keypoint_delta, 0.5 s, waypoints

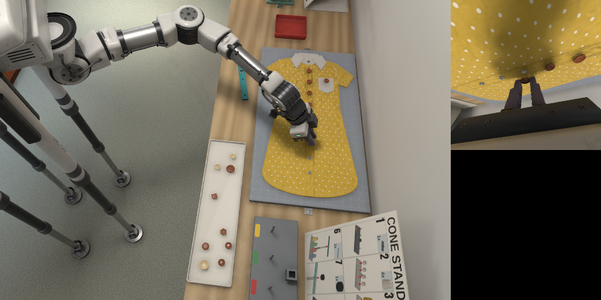R 282 928 552, 51 85 -12, 22 1 97, 18. Base. Camera 984, 0 88 48, 100 0 0

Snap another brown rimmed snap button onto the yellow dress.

R499514500504500517496500482 B500500500
